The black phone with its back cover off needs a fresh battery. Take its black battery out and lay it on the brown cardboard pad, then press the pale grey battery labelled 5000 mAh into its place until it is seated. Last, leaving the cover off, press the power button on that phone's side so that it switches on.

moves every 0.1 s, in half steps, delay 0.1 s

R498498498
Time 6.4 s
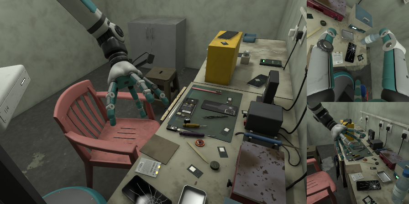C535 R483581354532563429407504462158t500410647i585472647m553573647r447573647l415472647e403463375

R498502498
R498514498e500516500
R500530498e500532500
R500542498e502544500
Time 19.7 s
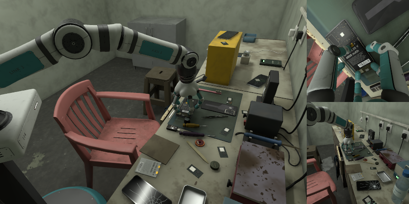C535 R531633426504600508457509410072t500458651i543486647m526536647r474537647l457486647e438537388

Rm501501501r498501501
Rm502501501r498502501
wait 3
R496508494
R496504494
R496502494
R496500494m501499501r500499501
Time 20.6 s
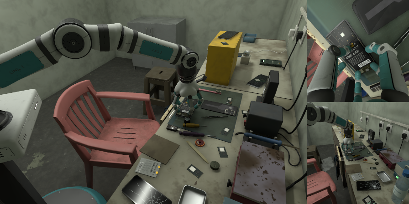C535 R531633426504600508457509410072t500459651i541487647m526537647r474537647l459487647e438537388

R498500496502500500500m500498500r501497500
Rm498496500r502495500
R498500498m498495500r503495500
R500500500m497495500r503494500
hold
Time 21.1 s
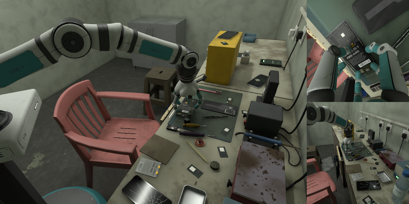C535 R531633426504599509457510410072t500460650i541487647m526537648r474537648l459487647e438536388

R500502502
R500502504
R500502504
R500502504
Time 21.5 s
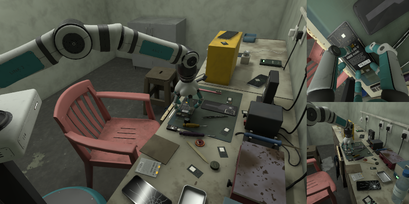C535 R532633427504600509457510410071t500460650i541487647m525538648r475537649l459487647e438538388

R502502506
R502502506
R502500506
R502498506
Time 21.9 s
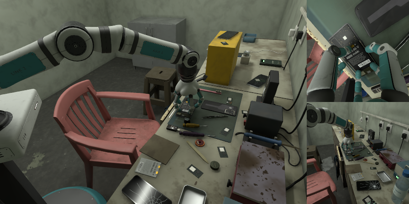C535 R532633428504600509457510410071t500460650i541487647m525538649r475537649l459487647e439539389

R500498506m498495500r502494500
R500498506m497494500r503494500
R502498504
hold
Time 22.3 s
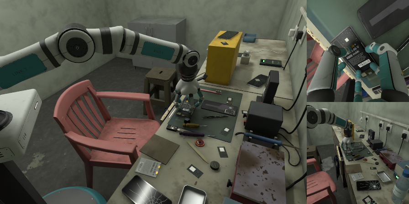C535 R533633430504600509457510410070t500460650i541487647m525537649r475537650l459487647e439541389

hold
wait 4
R498500498498500500500t500504499m499497500r501497500
R498502498496502502500t500501500m500500501r500500501
R498502498494502502500t500499500i501500500m500501500r500501500l499500500
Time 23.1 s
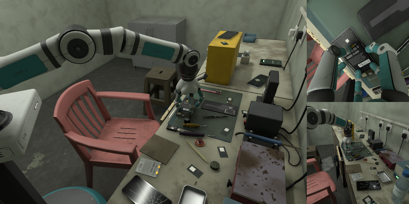C535 R533633430504600508457509410070t500460650i541487647m525537650r476537650l459487647e439542390

R498500498496500502500m501501500r499501500
R498498496498500502500t500498500i502499500m501502500l498499500
Ri502499500m502502500r498502500l498499500
R498498494t500494499i505498500m503504499r497504499l495498500
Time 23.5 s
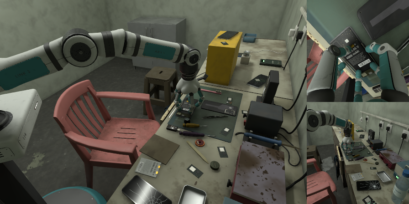C535 R533633430502600505456506410072t500459650i542487647m525538650r475537650l458486647e440545391

Rt500491497i508498500m503503498r497503498l492498500
Rt500489496i510497500m504503498r496502498l490497500
Rt500494497m502500498r498500498
Rt500500499i503499500m501499499l497499500
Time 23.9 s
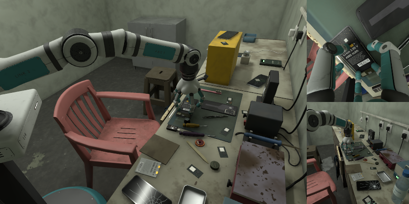C535 R533633430502600505456506410083t500450648i550484647m528541648r472540648l450484647e440545390

Rt500503500m499498499r500499499
Rt500503500i498500500l502500500
Rt500502500
Ri497501500m500499500l503501500
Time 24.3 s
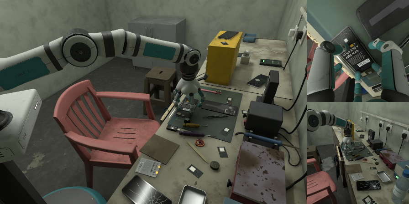C535 R533633430502600505456505410081t500452646i551483647m528540647r471539647l449483647e440545390

Ri497501500l503501500
Ri497501500l503501500
Ri497501500l503501500
Ri497501500l503501500
Ri497501500l503501500
R498500496
R498502496
R498504498
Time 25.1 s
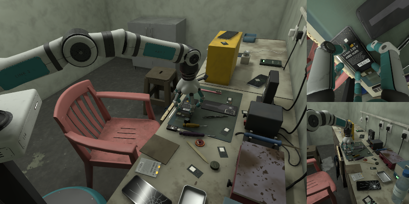C535 R533634430502600505456505410081t500452646i546485647m529539647r471539647l454485647e440545390

R498504498
hold
Rr499500500
hold
hold
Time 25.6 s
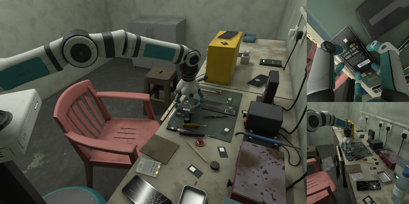C535 R533634430502600505456505410080t500452646i546485647m528539647r473539647l454485647e440545391

Rt500503500i497501500m498497500r501497500l503501500
Rt500506500i493502500m496494500r503494500l507502500
R498500498t500509500i490503500m495492500r505492500l510503500
Rt500511500i489504500m494491500r507491500l511504500
Rt500512500i489504500m499498500r500500499l511504500
Rt500503499i497501499m497495498r503496498l503501499
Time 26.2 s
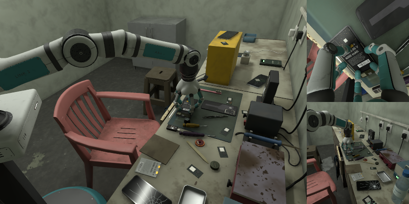C535 R533634430502600505456506410071t500457647i537488647m525535648r475535647l463488647e440545390

Rt500508496i493502496m492488495r507489495l507502496
R498504496500502500500t500512495i487504493m488482493r511482494l514504493
Rt500514495i486505493m488481492r512482493l515505493
R498500498500500500500i486505494m488482493
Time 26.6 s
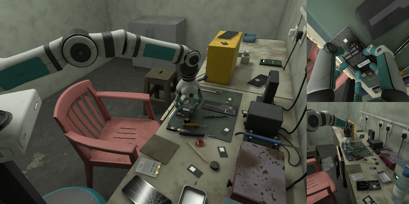C535 R533634430503600506455506411070t500457647i533489646m524535647r477535646l466489646e440545390

hold
Rr507483494
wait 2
R496494498
R496488498
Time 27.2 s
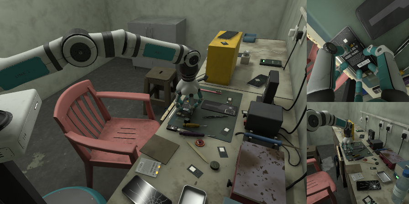C535 R533634430502600505456506411067t500456647i533489646m520534646r481534646l466489646e440545390

R498484496
R498478494500500498500
R493466488502500494500
R489454481503502490500
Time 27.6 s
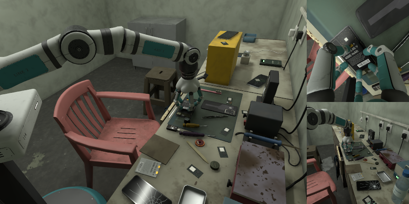C535 R533631429504600505456506411066t500456647i533489646m520534646r481534646l466489646e439542390

R480456467505504486500
R473466458505504482500
R471472454505504480500
R468474450507504479500
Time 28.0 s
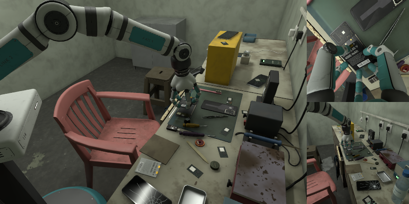C535 R529623422516598509455515412066t500456647i533489646m520534646r481534646l466489646e432523386

R461476437506506477500
R453480425504508474500
R446484414502508478500
R441490406501510486500
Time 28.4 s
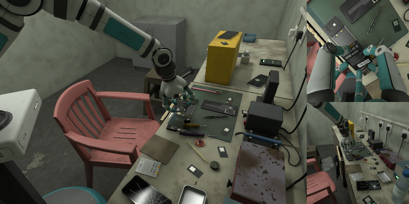C535 R521618408534593511455527415066t500456647i533489646m520534646r481534646l466489646e420505378

R441496402500510496500
R441502402497510508500
R443508404494512523500
R445516406492514535500
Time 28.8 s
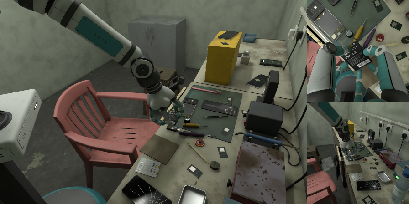C535 R508618387534594508448526418066t500456647i533489646m520534646r481534646l466489646e411495369

R452528413491512541500
R458538423493510545500
R472538448495506536500
R486532473498504522500
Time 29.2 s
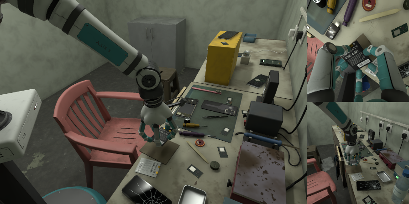C535 R498626369504600501437503423066t500456647i533489646m520534646r481534646l466489646e417499363

R493520490
R498506496498500502500
hold
R498498500
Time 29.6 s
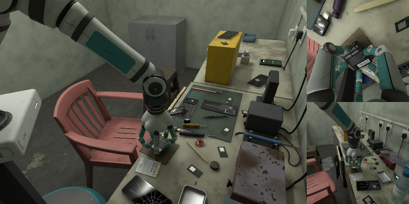C535 R497629367500600500436500423066t500456647i533489646m520534646r481534646l466489646e419501363

hold
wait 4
R500498500
hold
hold
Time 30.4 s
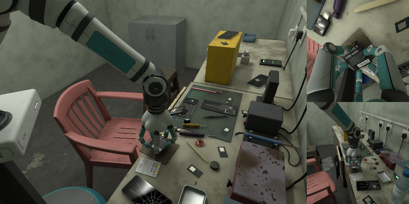C535 R497629368500600500436500423066t500456647i533489646m520534646r481534646l466489646e419501363

R498508500
R496518498502500500500
R496524498
R496522498
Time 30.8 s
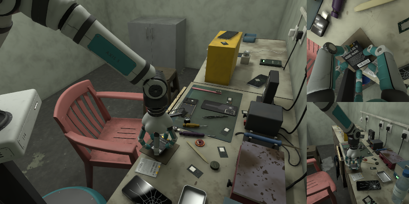C535 R497632368500600500436500423066t500456647i533489646m520534646r481534646l466489646e421502363

R498516498
R498510498
hold
hold
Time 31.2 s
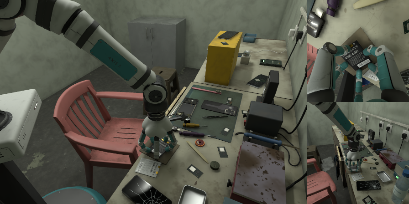C535 R497635368500600500436500423066t500456647i533489646m520534646r481534646l466489646e422504363

hold
Rt500514496i488504495m493485495r506486495l513504495
Rt500506498i498500498m499493498r501494498l503501498
Rt500498499i509497500m506502500r494503500l492497500
Rt500495500i513496501m508506501r492506501l488496501
Rt500495500i513496502m510507501r490507501l487496501
Rm505505501r494504501l493498501
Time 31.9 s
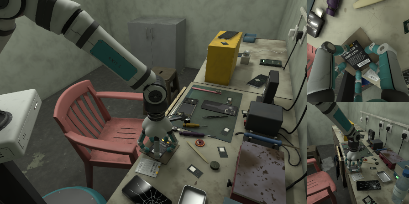C535 R497635368500600500436500423076t500453646i542487646m526537647r475538646l458486646e422504363

Rt500499500i503499500m502501500l497499500
hold
Rr500499500
hold
Rr501500500
hold
R498496500
R498492500
R500482498
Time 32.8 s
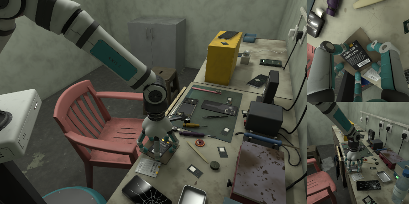C535 R497635368500600500436500423083t500451646i547485647m529540647r471540647l453485647e422503363

R500472498
R498466498
R498468500
R498476500
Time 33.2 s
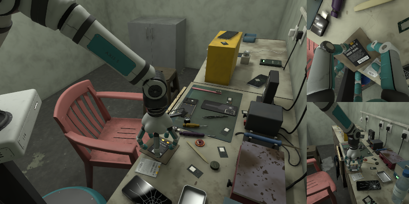C535 R497629368500600500436500423083t500451646i547485647m529540647r471540647l453485647e419501363

hold
hold
hold
hold
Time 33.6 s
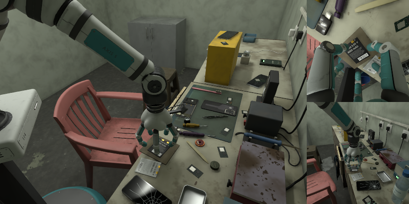C535 R497627368500600500436500423083t500451646i547485647m529540647r471540647l453485647e418500363

hold
Rt500494502i509497502m503505501r496504501l491497502
Rt500482504i528491501m511516503r489515503l472491501
Rt500470502i551483492m518525502r482524502l450483492
Rt500467498i550484486m518524499r482524499l451484486
Rt500478497m514519497r486519497
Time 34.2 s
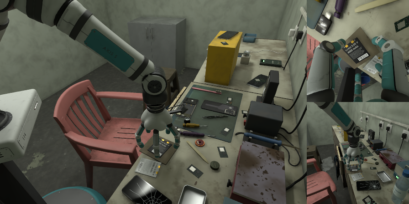C535 R497627368500600500436500423118t500433650i574476648m539554650r461554650l426476648e418500363

Rt500489497i515495490l483495490
Ri510497492m503505498l490497493
Rl493498494
Rt500505500m499499500r501499500
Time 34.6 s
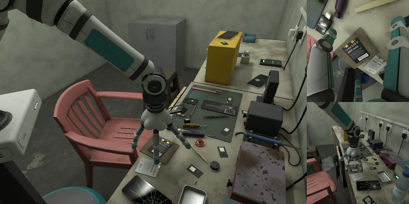C535 R497627368500600500436500423158t500410647i610464632m553573647r447572647l390464632e418500363

R498494496500494498500t500510500m497496500r503496500
R498488494500488494500t500512500m495493500r505494500
R495486490499474492500t500510499m494492499r506492499
R493486486499458490500t500507500m494492499r506492499
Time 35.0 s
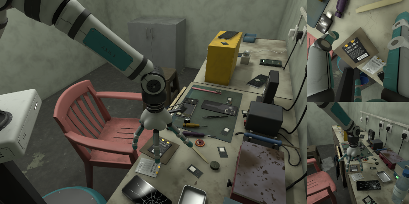C535 R497626367502600500442502419146t500422647i612464630m548567647r451567647l390464632e416498362

R491490483497450488500t500505500m494492499r506492499
R488490479497446486500t500504500m494492500r506492500
R488492477495446488500t500504500m494491500r506492500
R488494475493446488500t500506500m494491500r506491500
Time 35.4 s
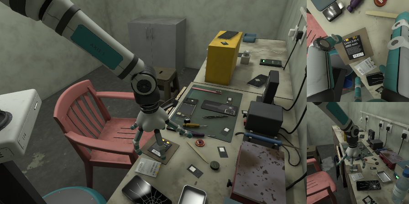C535 R495624364510600501472504404127t500428647i612464630m542558646r458558647l390464632e412495361

R488496475491444491500t500507500m493491500r506491500
R488496475490444495500t500508500m493491500r507491500
R490498475490446497500t500508500m493491500r507491500
R490500475490446499500t500508500m497495500r506492500
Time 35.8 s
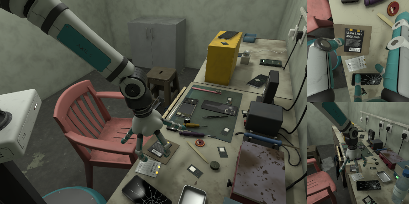C535 R493623358516599500518497402101t500437647i612464630m533546646r467546647l390464632e408492358

R488500475490444503500t500507500m497496500r503496500
R488502475490444507500t500508500m498496500r502497500
R490504475493446509500t500505500m498497500
R490506477493446509500t500505500
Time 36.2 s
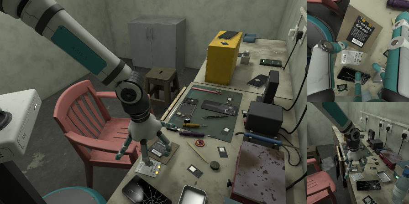C535 R491624353515599500552492415087t500446647i612464630m530541646r471541647l390464632e408492357

R490506477495446510500t500502500m499499500r501498500
R492508478495446512500t500506499i499500501m497495499r504495499l499499499
R493512482497448512500t500502500i501499499m500499500r500499500l498499498
R493514484499452512500r499501500l497499497
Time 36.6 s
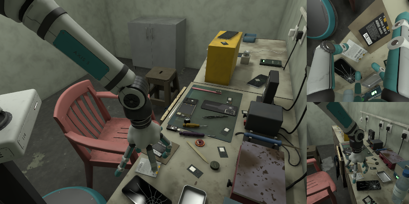C535 R489626348507600500582494443080t500451646i612464630m528538646r472538647l390464632e411494355

R495512488499468510500l498499498
R498512494500484506500m500501500
R498506498500494502500
R498502498500498500500l499500499
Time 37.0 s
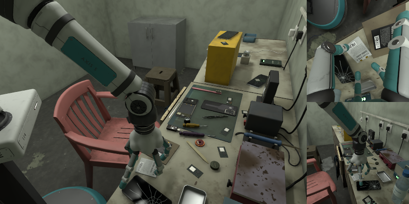C535 R488629346500600500594500467080t500452647i613463629m528538646r472539646l388463630e415497354

hold
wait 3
Rl498499498
R498498500
hold
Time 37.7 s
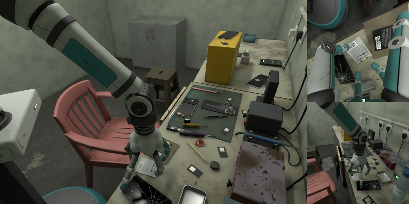C535 R488629346500600500594500467080t500452647i613463629m528538646r472539646l389464631e415497354

hold
R498506500
R496514500
R496522498
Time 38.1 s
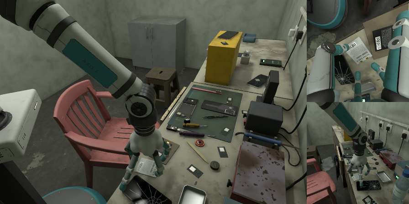C535 R488631346500600500594500467080t500452647i613463629m528538646r472539646l387463629e415498354

R496524498
R496520498
R496512500
R498506500
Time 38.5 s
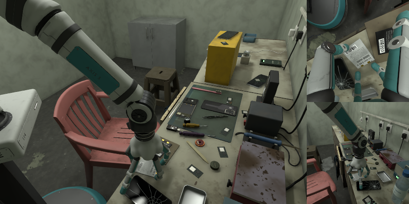C535 R488635346500600500594500467080t500452647i613463629m528538646r472539646l387463629e417499353

R498506500
hold
hold
hold
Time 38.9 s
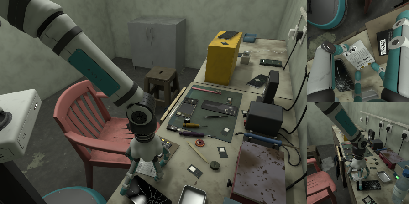C535 R488636346500600500594500467080t500452647i613463629m528538646r472539646l387463629e418500353

R500498502t500503500m498498500r502497500
R502498506t500507500m496495500r504495500
Rt500510500m494492500r506492500
Rt500511500m494491500r507491500
Rt500501500m500499500r500499500
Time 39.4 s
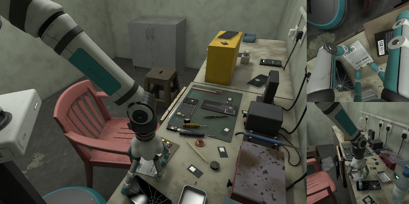C535 R488636347500600500594500467071t500457647i613463629m525535647r475535647l387463629e418500354

Rt500506497i499501501m498496498r503496498l501501501
Rt500510496i496502504m496493497r505493497l504502504
Rt500513496i493502506m494491497r506491497l507503507
Rl508502507
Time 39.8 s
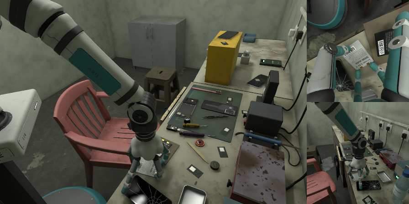C535 R488636347500600500594500467070t500457647i612464630m525535647r475535647l389464631e418500354

Ri494502505l507502506
Ri494502505l506502504
Ri494502505l504501503
Ri495502504l503501502
